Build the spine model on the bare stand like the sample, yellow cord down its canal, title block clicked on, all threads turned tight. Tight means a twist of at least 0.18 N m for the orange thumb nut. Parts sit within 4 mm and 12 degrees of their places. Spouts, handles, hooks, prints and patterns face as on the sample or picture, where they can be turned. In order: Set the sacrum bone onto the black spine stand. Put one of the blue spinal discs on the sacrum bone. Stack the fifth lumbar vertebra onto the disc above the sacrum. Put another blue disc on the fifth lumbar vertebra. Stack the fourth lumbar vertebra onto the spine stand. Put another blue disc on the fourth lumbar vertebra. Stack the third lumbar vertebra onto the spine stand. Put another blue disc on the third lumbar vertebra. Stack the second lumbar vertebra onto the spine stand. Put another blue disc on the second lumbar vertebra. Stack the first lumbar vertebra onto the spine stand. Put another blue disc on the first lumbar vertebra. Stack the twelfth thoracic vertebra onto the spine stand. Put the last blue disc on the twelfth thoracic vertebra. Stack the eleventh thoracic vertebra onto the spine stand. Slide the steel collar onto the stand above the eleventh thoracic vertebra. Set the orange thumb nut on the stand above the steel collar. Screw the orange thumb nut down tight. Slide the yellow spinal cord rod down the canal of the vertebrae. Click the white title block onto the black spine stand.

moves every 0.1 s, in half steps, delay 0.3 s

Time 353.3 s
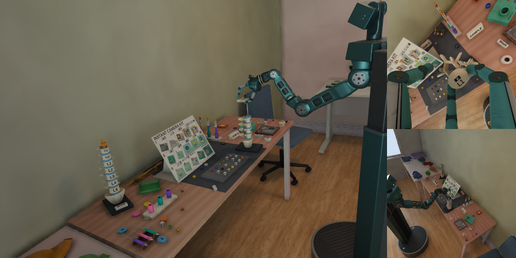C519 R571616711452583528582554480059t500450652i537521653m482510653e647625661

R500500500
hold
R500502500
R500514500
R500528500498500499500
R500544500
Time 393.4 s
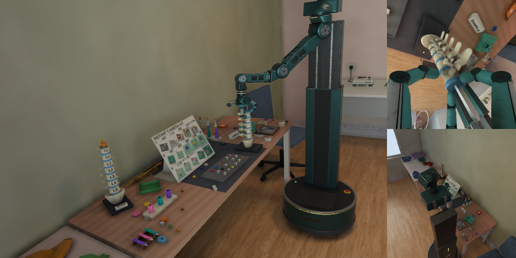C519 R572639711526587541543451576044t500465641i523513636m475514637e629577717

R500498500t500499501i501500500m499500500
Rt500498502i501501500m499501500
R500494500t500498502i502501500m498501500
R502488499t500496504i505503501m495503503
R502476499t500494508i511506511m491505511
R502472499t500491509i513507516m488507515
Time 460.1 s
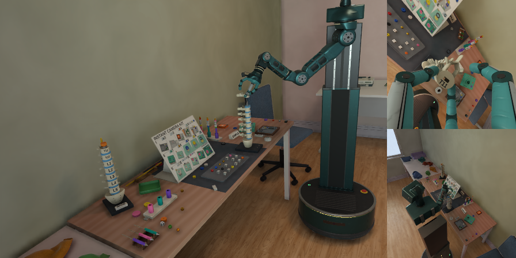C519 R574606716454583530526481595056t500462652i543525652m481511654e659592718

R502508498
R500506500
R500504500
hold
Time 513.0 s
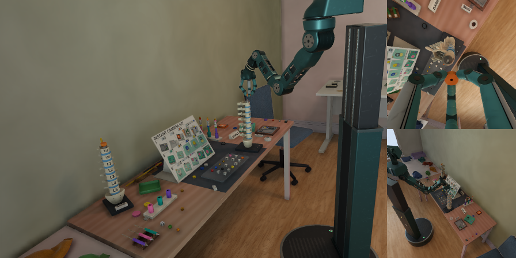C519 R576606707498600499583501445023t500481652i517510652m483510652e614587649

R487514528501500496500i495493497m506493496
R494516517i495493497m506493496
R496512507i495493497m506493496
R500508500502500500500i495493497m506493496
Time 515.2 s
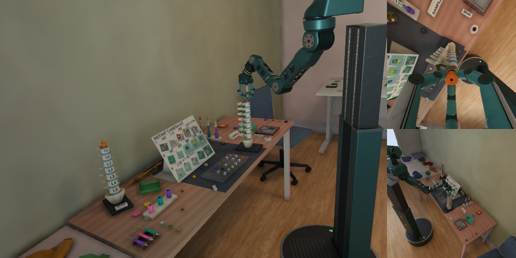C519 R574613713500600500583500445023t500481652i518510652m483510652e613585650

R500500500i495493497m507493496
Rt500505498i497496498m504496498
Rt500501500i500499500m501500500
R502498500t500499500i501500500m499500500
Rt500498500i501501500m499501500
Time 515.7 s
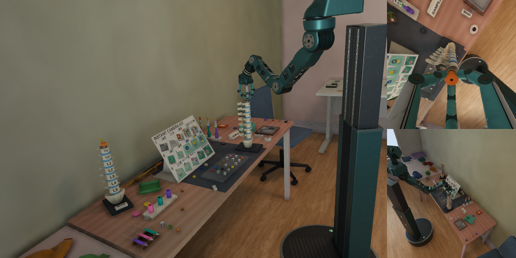C519 R574613713500600500583500445023t500481652i518510652m483510652e613585650

Rt500498500i502501500m498501500
Rt500498500i503501500m498501500
R500498498t500495500i504503500m495503500
Rt500495500i504502500
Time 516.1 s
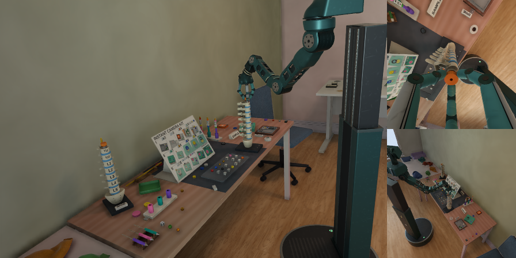C519 R574613713500600500583500445027t500478652i519511652m481511653e613586650

Rt500496500
Rt500498500i502501500m498501500
R496502501
R474502506t500499500
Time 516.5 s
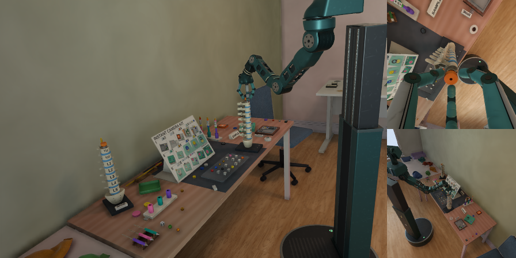C519 R574613713500600500583500445037t500473652i523513652m477513653e613586650

R455500510
R470498507
R502500500500500502500
R523500491
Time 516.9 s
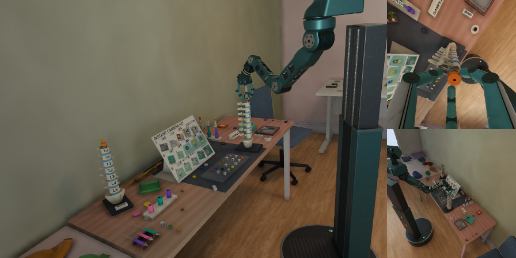C519 R571613714500600500583500445040t500472652i525514652m475514653e612585650

R527500482i497498500
R518500474
R507500471
R495500470
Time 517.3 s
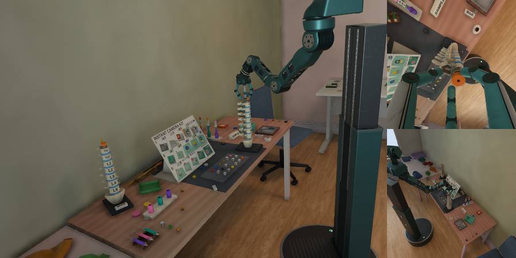C519 R571613713500600500583500445041t500471652i526515652m475514653e611584651

R490500473i500500499
R506500481
R529500492
R527500508
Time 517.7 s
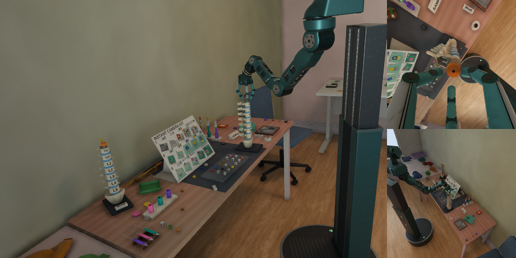C519 R572613708500600500583500445041t500471652i525514653m475514653e613588647

R508500520i500500501
R497498530
R502500533
R514500530t500501500
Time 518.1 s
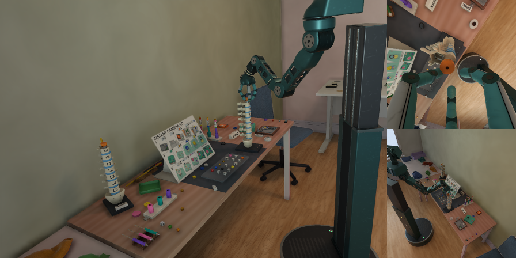C519 R575613707499600500583500445041t500471652i524514652m475514653e614590645

R524500522
R530498513t500502500
R530498505
R513500515t500503499
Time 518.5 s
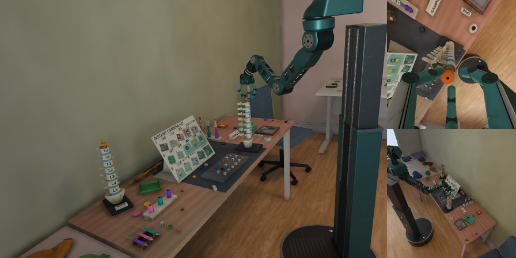C519 R576613713500600500583500445041t500470653i524514653m475514653e614587649

R491500529
R479498520
R479500495t500499500
R475500484
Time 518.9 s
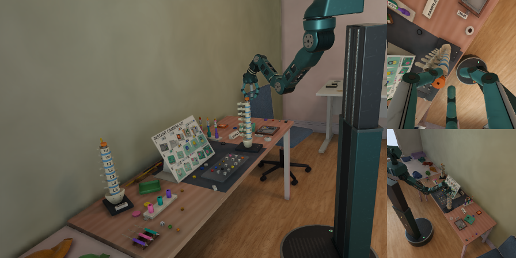C519 R580613716500600500583500445040t500472652i524514653m475514653e617586651

R471500485
R468498497
R470500507
R475500519
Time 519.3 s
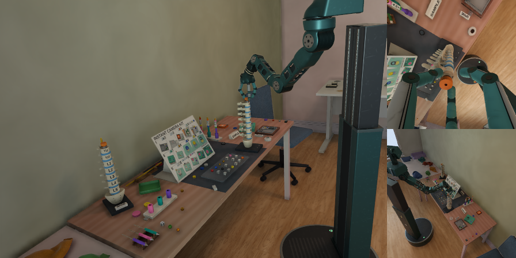C519 R576613716500600500583500445041t500471652i524514653m474515653e614584652

R480502522m502499499
R483498504
R481500475
R495500470
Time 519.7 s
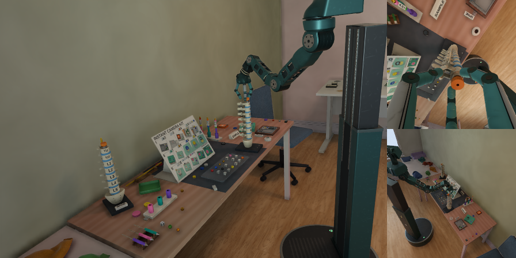C519 R570613717500600500583500445042t500471652i524514653m474515653e611582653

R515500481
R527500488m500500501
R527500482
R518500474i499499499
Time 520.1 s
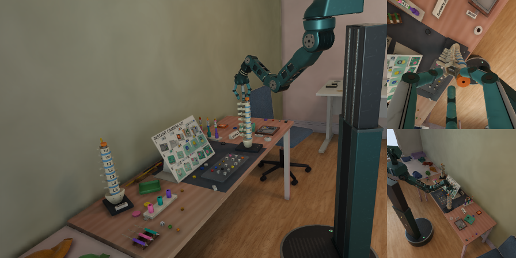C519 R568613715500600500583500445041t500471652i525515653m476514652e610583651

R507500469
R495500468
R489500477
R498500508
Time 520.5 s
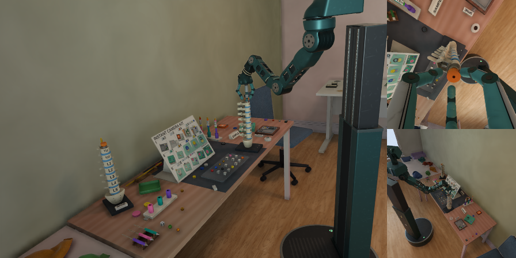C519 R573613711499600500583500445040t500471652i525514653m476514653e613586649

R515500541
R517498541
R508500520
hold
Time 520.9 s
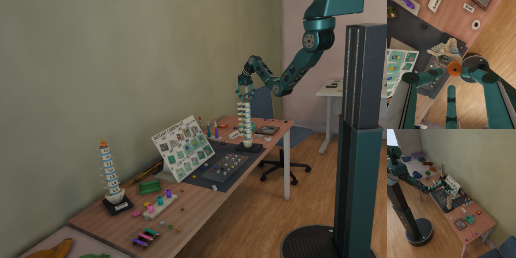C519 R572613709500600500583500445041t500471652i525515652m476514653e612588647

R499500498
R499500494
R508500473
R517500455
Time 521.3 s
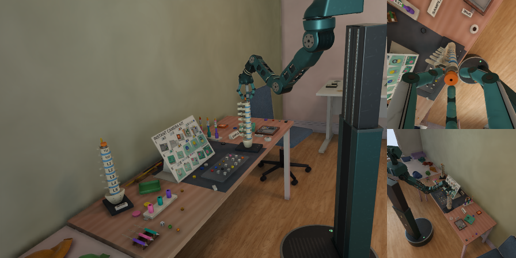C519 R574613713500600500583500445040t500471652i525514652m476514653e613586650

R511500470
R500500500
R499500522t500504499
R503500531
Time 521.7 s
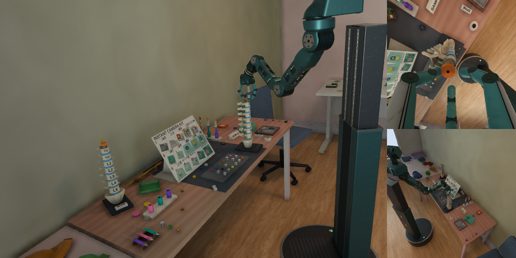C519 R575613707499600500583501445042t500469653i525514652m476514653e614589647

R514500530
R523500524t500503499
R530500513
R530498505
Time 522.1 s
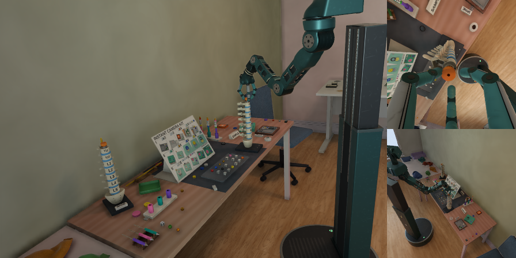C519 R575613711500600500583500445041t500470653i525514652m476514653e614587648

R511498515
R491500531t500504499
R479500522t500501500
R478500497t500499501
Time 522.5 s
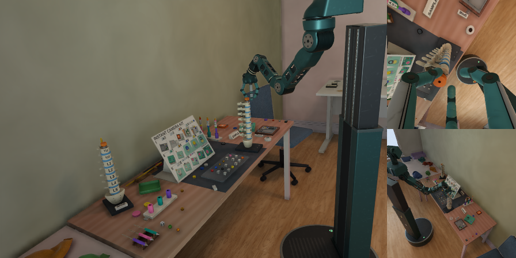C519 R581613714500600500583500445041t500471652i525514652m476514653e616587650

R477500484t500498501
R470498487m501500499
R466498496
R468500507
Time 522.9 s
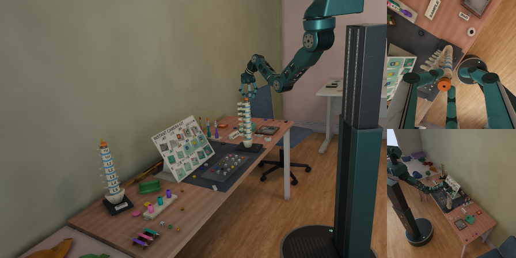C519 R577613717500600500583500445040t500473652i525514652m475515653e615584652

R477502519
R482500523m502499499
R484498500m503498499
R481500475
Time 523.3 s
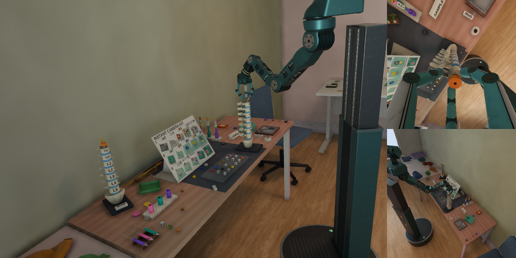C519 R571613716500600500583500445041t500472653i525514652m474515653e612583652

R495500470
R512500482m500500501
R524500487
R525500481
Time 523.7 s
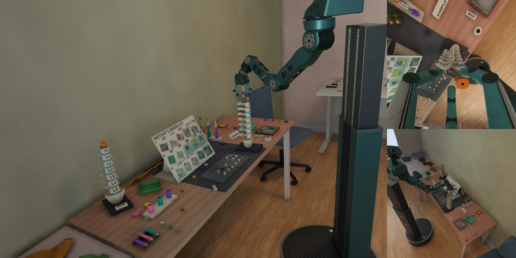C519 R568613715500600500583500445040t500472653i525514652m476514652e610582652

R518500474m499500500
R509500469
R497500470
R489500475
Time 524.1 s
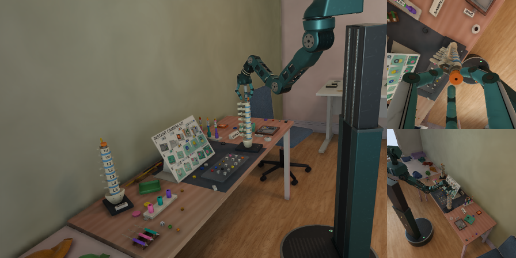C519 R571613713500600500583500445041t500472653i526515653m476514653e612585650

R506500483
R530500493
R529500509
R508500520
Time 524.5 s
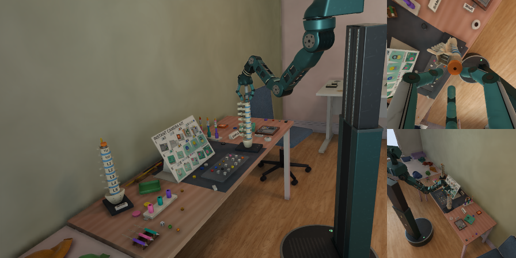C519 R571613706500600500583500445041t500472653i525515652m475514653e612588646

R499498529
R503500531
R514500530
R523500524
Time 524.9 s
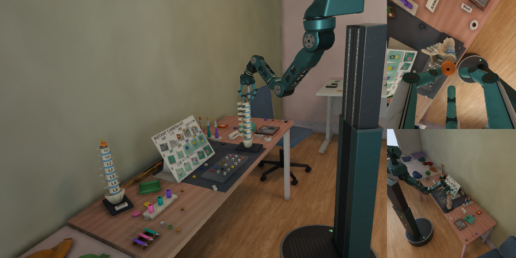C519 R575613708500600500584500445041t500471653i525514652m475514653e614589646

R530498513t500502499
R526498502
R495500495t500503499
R459500492t500504499
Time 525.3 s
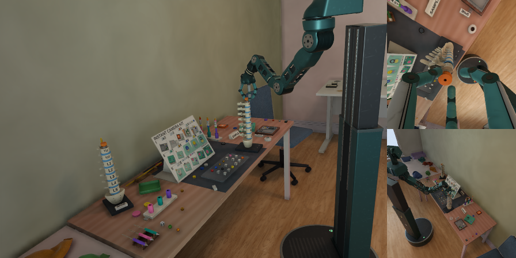C519 R578613714500600500583500445042t500470653i525514652m475514653e615586650

R454498493
hold
R494500499t500499500
hold
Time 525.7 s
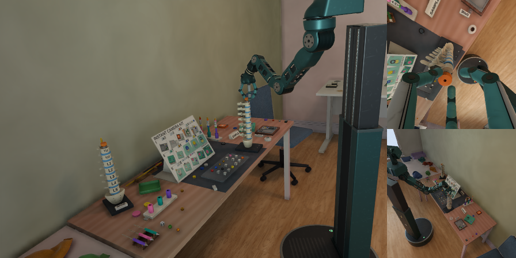C519 R575613713500600500583500445040t500472652i525514652m475514653e615586650

R503500503
R518500521
R530500538
R521500523
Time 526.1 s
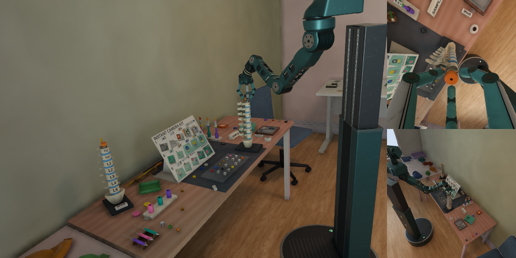C519 R574613713500600500583500445040t500472652i525514652m475514653e613586650

R500500498
R481500485m504498499
R472500487
R468500497
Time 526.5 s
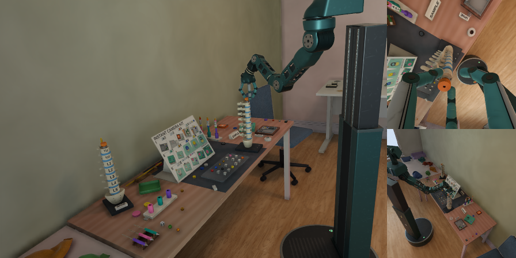C519 R578613717500600500583500445042t500472652i525514652m473516653e615584653

R470500507m503498499
R477500519
R482500523
R483500502
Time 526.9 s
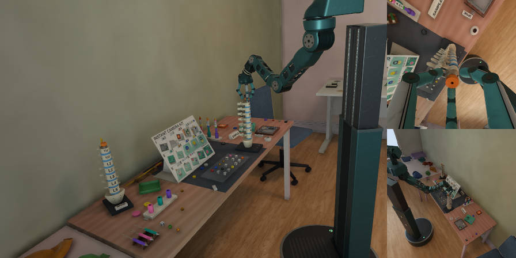C519 R573613715500600500583500445041t500472652i525514652m474515653e613584651

R481500475m504498498
R495500470m502499499
R512500482m499501500
R526500487m498501501
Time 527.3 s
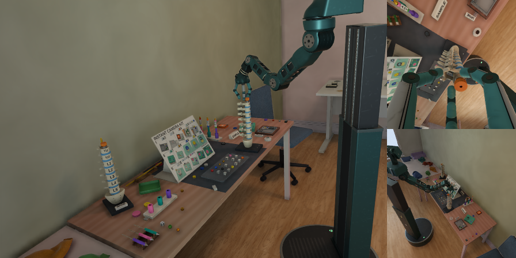C519 R568613717500600500583500445040t500472652i525514652m476514652e610581653

R525500481
R518500474
R509500469
R497500470
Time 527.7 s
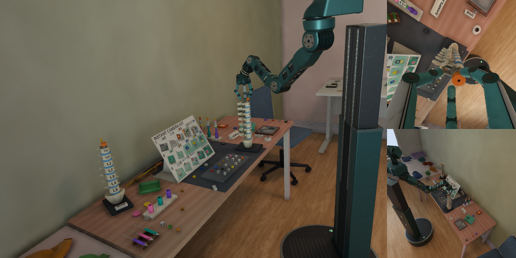C519 R571613714500600500583500445041t500472652i525515653m476514652e611584650

R489500475
R506500483
R530500493
R529500507
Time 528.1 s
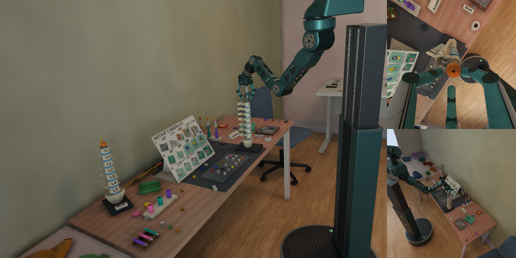C519 R572613708500600500583500445041t500472652i526515653m476514652e613588647

R508500518
R499498529
R502500533
R514500530
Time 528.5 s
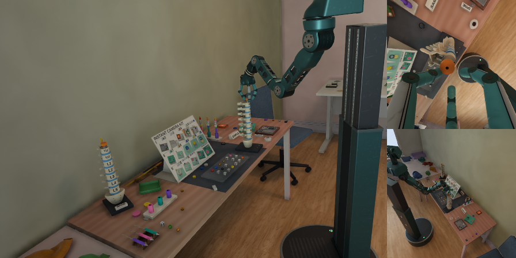C519 R575613707499600500583500445041t500471652i525514652m476514652e615590645

R523500524t500502500
R530500513
R528498504
R511498515t500503499
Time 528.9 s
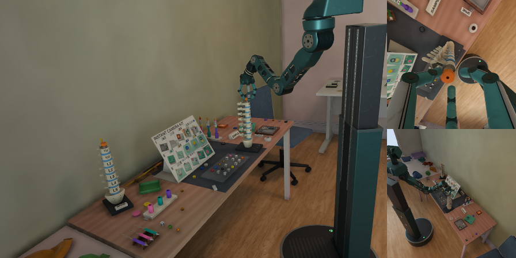C519 R576614712500600500583500445041t500470653i525514652m476514652e614587649

R491500531t500504499
R479500522t500502499
R478500497t500499500
R477500484
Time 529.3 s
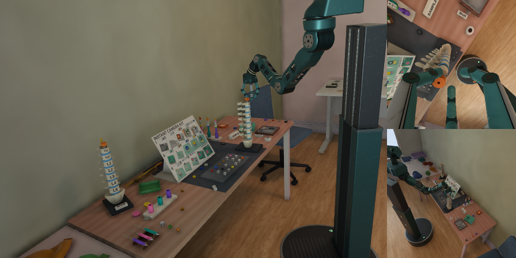C519 R580613716500600500583500445040t500472653i525514652m476514652e617586651

R470498487
R466500496
R468500507
R476500517m502499499
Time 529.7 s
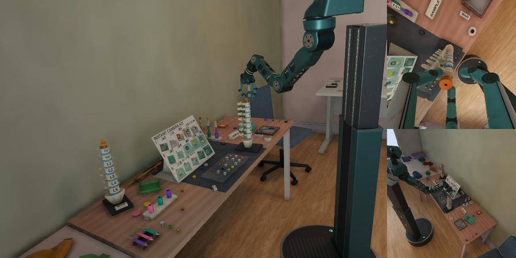C519 R576613716500600500583500445041t500472652i525514652m474515653e615584652

R487500522
R507500496m503499499
R527500465
R527500463
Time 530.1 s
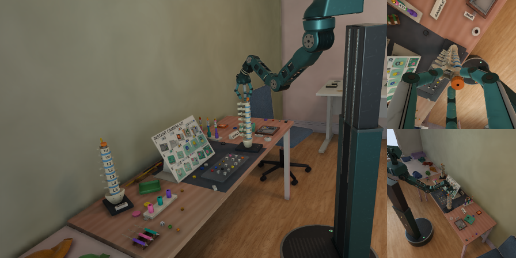C519 R570613717500600500583500445042t500471652i525514652m474515653e611582653

hold
R503500497m500500501
hold
hold
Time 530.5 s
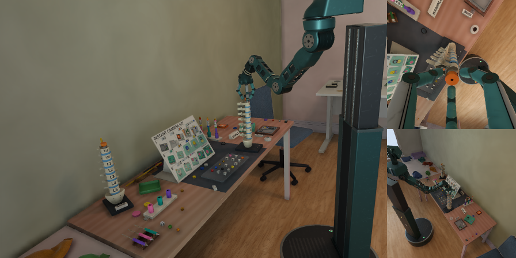C519 R574613713500600500583501445040t500471652i525514652m476514652e613586650

Rm499500500
R488498499
R464498506
R457500508
